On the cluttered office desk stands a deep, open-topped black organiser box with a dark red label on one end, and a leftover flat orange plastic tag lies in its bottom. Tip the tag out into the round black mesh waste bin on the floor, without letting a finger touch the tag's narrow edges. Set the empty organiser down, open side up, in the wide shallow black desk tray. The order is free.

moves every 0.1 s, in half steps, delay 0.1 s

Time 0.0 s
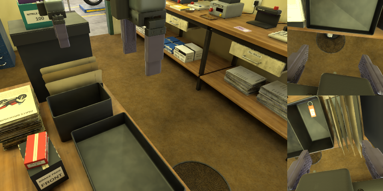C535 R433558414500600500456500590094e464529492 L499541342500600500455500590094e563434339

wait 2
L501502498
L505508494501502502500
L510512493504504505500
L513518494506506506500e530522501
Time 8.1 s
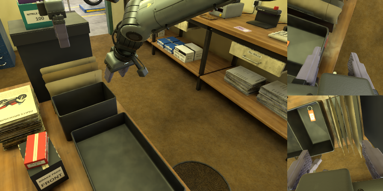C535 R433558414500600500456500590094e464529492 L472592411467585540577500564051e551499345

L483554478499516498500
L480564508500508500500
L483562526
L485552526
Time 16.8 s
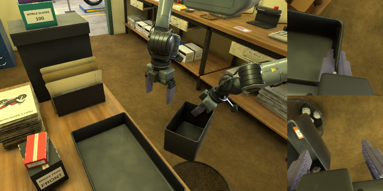C535 R515613409500600500430500571094e520584494 L556642419456586527553500585008e652550380

L498498498506494502500
L496496496514486502500
L496496494518482504500
L496494492520480504500
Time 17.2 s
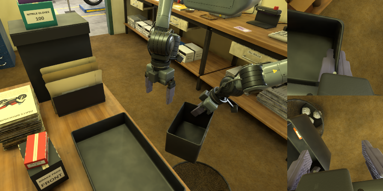C535 R515613410500600500430500571094e520584494 L555642418455584530548495587008e652550380

L496494492524478505500
L494492492526476507500
L494494492526476505500
L492492492524476505500
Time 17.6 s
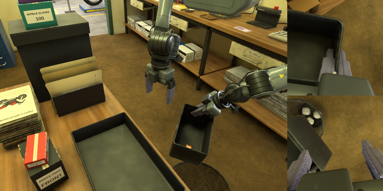C535 R515613409500600500430500571094e520584494 L554640417445575538532476592008e656549381

L490492492524476505500
L490492490526476505500
L492492490526476505500
L490490488524476505500
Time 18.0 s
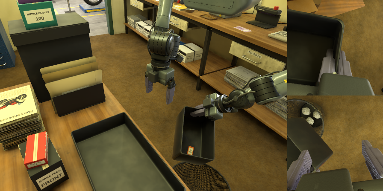C535 R515613409500600500430500571094e520584494 L552639415436565542515458589008e658550383

L490490488524476505500
L488490488526478505500
L486490488526478505500
L484488486526476503500
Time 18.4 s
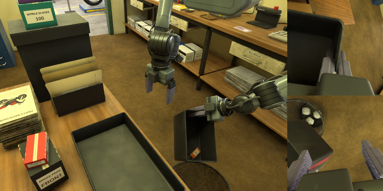C535 R515613409500600500430500571094e520584494 L550637413427554542502440580008e660551385

L482488486526476503500
L480486484524476505500
L478484482524476505500
L476484479526476505500
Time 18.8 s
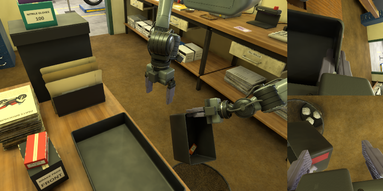C535 R515613409500600500430500571094e520584494 L545634409419544538490425565008e661553387

L472482479526476505500
L469480477526476505500
L471482475528478507500
L477482471528480509500
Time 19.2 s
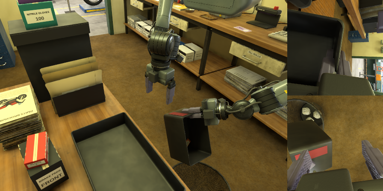C535 R515613410500600500430500571094e520584494 L539630405411534531482413545008e661557389

L485484470528482509500e496514508
L491486466530484511500e496514508
L501490462530486515500
L513494462528490519500
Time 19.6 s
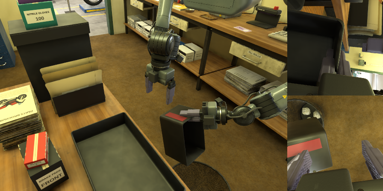C535 R515613409500600500430500571094e520584494 L536627397405520525485403522008e660561391

L525498461527494523500
L533502457525496525500
L539506457525498525500
L543508457525500525500
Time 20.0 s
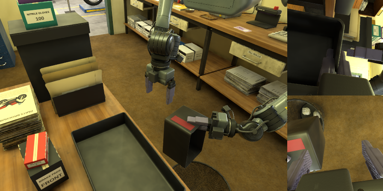C535 R515613409500600500430500571094e520585494 L542627388403499523501400500008e660567396

L543510457525500527500
L543512457525500527500
L543514457525500527500
L541514457523500527500
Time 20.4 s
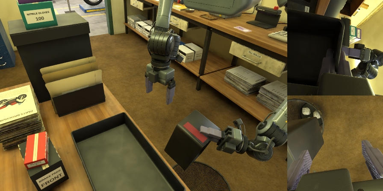C535 R515613410500600500430500571094e520585494 L552630379406476522520404481008e655576404

L539514459523498525500
L535512461523498523500
L529510469520500520500
L521508474514500516500
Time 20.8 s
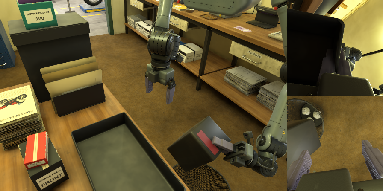C535 R515613410500600500430500571094e520584494 L561633370411457516536414465008e641585410

L508502484508500510500
L500498494
hold
hold
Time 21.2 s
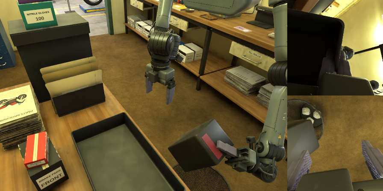C535 R515613409500600500430500571094e520584494 L563634368414451514541417461008e630587409

hold
hold
L498496498
L498496498
hold
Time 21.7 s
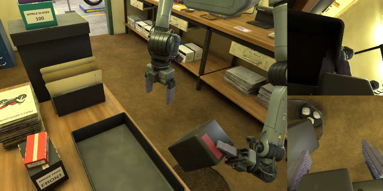C535 R515613410500600500430500571094e520585494 L563634368414451514541417461008e630587409

hold
L496490502494504496500
L492482504486510492500
L492472504480512488500
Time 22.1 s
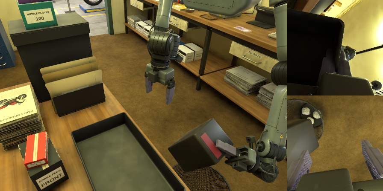C535 R515613410500600500430500571094e520585494 L562633368413454518538415464008e632586408

L488462504476514483500
L486452504474514481500
L484444502472512481500
L482434502470510481500
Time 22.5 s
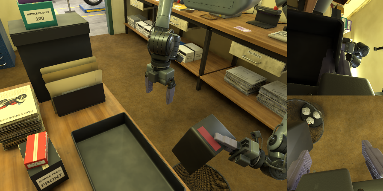C535 R515613410500600500430500571094e520585494 L559624369410471533522405478008e647577400

L482428500470508479500
L480422496470504479500
L478414494470502481500
L476408491470500481500
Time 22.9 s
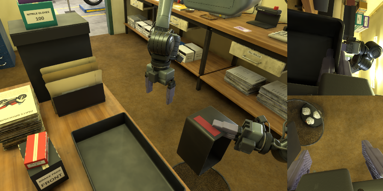C535 R515613409500600500430500571094e520585494 L555609369409495541506400501008e660556388

L476404489470500479500e533394473
L474400489470498479500e526402481
L472400487470496481500
L470408489470496481500
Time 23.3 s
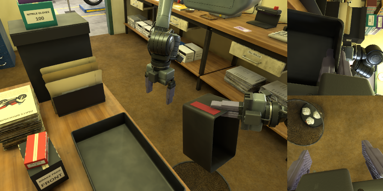C535 R515613409500600500430500571094e520584494 L549588366410519538490403524008e668534382

L464416489470496481500
L454426487470498483500
L448436487470498481500
L444450489470498481500
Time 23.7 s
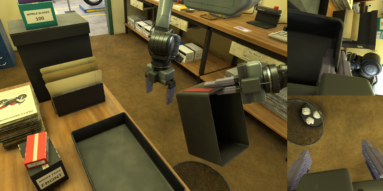C535 R515613409500600500430500571094e520584494 L541571364413540529475414545008e669524381

L438460487470498481500
L432474488470500479500
L426484488470500479500
L418500488470500479500
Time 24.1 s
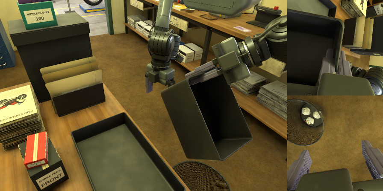C535 R515613410500600500430500571094e520584494 L529564362420557518463429560008e656528374

L412512488468500479500e379502467
L408526490471502477500e371496475
L404536490471502477500e366492485
L404544492473502477500
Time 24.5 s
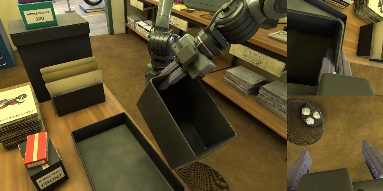C535 R515613409500600500430500571094e520584494 L510566359431572503454452575008e630529367

L404546490473500477500
L404550490472500479500
L406552492472502479500
L412558490472500479500
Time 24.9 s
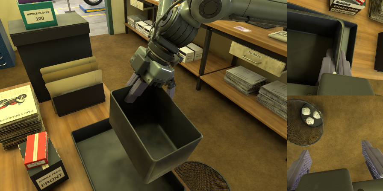C535 R515613409500600500430500571094e520585494 L486577357445582486449480584008e601527369

L418566490474500481500
L444582493484500488500
L472594497492498494500
L494592496496498496500e476532521
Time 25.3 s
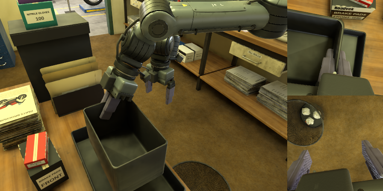C535 R515613410500600500430500571094e520585494 L471593356454585475449498586008e578528379

L500578498
L502558498
L502544500
L502530498498500500500
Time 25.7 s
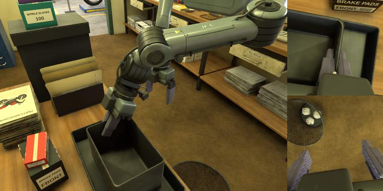C535 R515613410500600500430500571094e520584494 L471608356455585474448499586008e575535382

L500524498
L502514498
hold
L500500500
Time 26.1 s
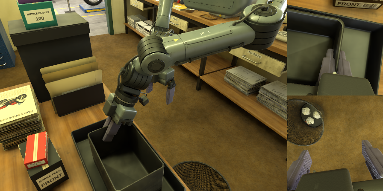C535 R515613409500600500430500571094e520584494 L471612356455585473449500586008e575537384

hold
L500500500500500498536
hold
hold
L500500500
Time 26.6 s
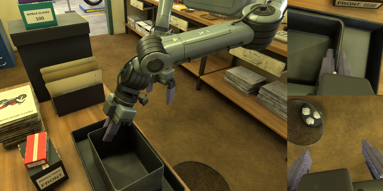C535 R515613409500600500430500571094e520584494 L471612356456586473449500586010e574537384

hold
hold
L500496500
L508478504
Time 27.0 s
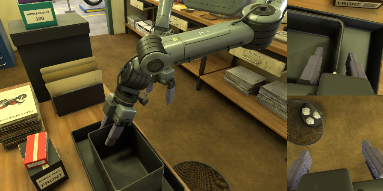C535 R515613409500600500430500571094e520584494 L471612356456586473449500586044e574537384

L518456510
L524436513
L524426515e527466475
L522420512e520462478
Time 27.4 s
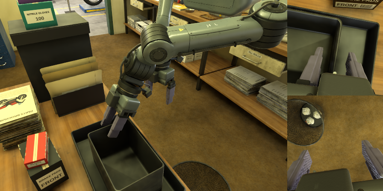C535 R515613409500600500430500571094e520584494 L474603358456586473449500586044e579534380

L518418510e518464482
L512428508e510466488
L508444506
L504468504
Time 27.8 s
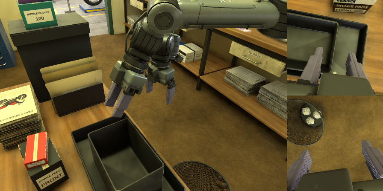C535 R515613409500600500430500571094e520584494 L478586360456585473449500586044e583526376

hold
L500500500
hold
hold
hold
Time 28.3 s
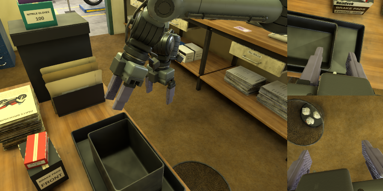C535 R515613409500600500430500571094e520584494 L479582360456586473449500586044e583524376

hold
L500502500
hold
hold
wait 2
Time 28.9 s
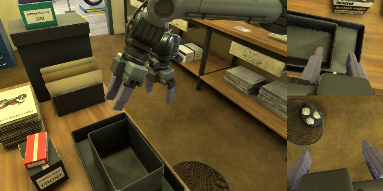C535 R515613409500600500430500571094e520584494 L479582360456586473449500586044e583524376

hold
hold
hold
hold
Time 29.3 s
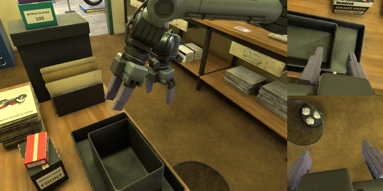C535 R515613409500600500430500571094e520584494 L479582360456586473449500586044e583524376

hold
hold
hold
hold
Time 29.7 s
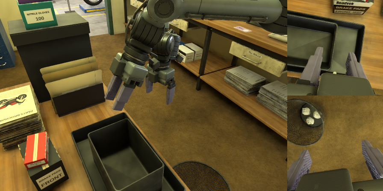C535 R515613409500600500430500571094e520584494 L479582360456586473449500586044e583524376

done
